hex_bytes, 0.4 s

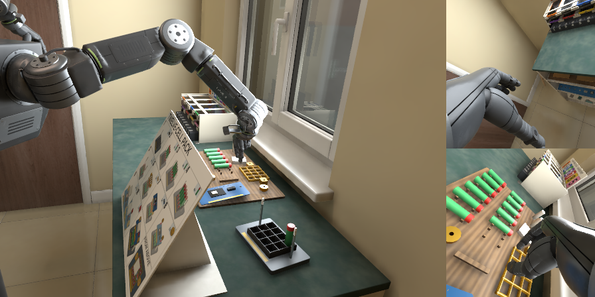R 77 414 951, 6 100 0, -21 1 98, 14, tips 12 21 105, 13 58 106, 5 37 62, -8 34 56, -18 33 50. L -676 152 1160, 0 100 0, -28 0 -96, 81, tips 13 10 103, 18 -89 104, 3 -90 105, -11 -90 102, -24 -88 86. Base. Camera 500, 2 38 93, 100 -6 0

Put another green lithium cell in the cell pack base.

822ACA96C7F8869753D63800800800800800800800800800800800800800800800800800800800800800000800800800800800800800800800800800800800800800800800800
